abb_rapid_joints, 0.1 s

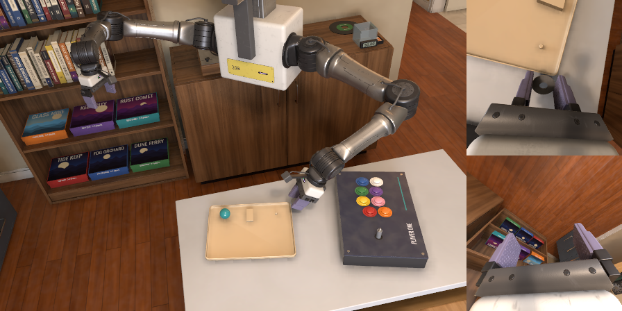R joints 115 56 -102 93 105 -97 122, 534 -360 1090, 1 2 -100, 100 7 2, 94. L joints 78 74 -91 102 -78 51 -35, 512 381 867, 28 -44 -85, -83 -56 2, 38. Torso joints 336. Base. Camera 1331 727 1860, -62 -43 -66, -50 86 -10
T_ROB_R: MoveAbsJ [115.5,56.1,-102.4,92.8,104.8,-97.0,122.0], vmax, fine, tool0;
T_ROB_R: g_MoveTo 94.0;
T_ROB_L: MoveAbsJ [77.6,73.9,-91.0,102.4,-77.6,51.1,-34.9], vmax, fine, tool0;
T_ROB_L: g_MoveTo 37.5;
Set_torso [336.0];
Set_base [0.0,0.0,0.0];

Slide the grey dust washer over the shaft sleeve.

T_ROB_L: MoveAbsJ [80.7,75.3,-89.9,100.4,-79.4,56.9,-26.2], vmax, fine, tool0;
T_ROB_L: g_MoveTo 27.7;
